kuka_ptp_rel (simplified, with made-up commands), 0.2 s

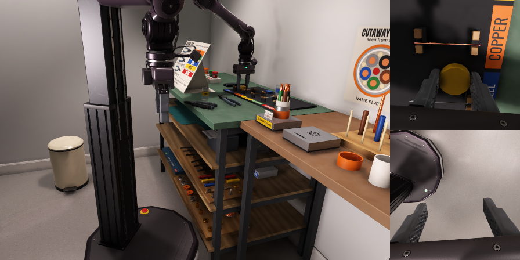R joints 60 83 -105 133 -56 -32 101, 230 -284 982, 0 0 -100, 50 -87 0, 75. L joints 30 70 -61 55 -56 1 15, 355 611 891, 0 1 -100, -82 -57 0, 40. Torso joints 931. Base. Camera 485 -910 1187, -24 91 -35, 97 26 2

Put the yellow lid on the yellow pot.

L: PTP_REL {A1 -3.84, A2 8.02, A3 1.96, A4 13.81, A5 0.29, A6 -0.56, A7 7.31}
L: GRIP(30.1)
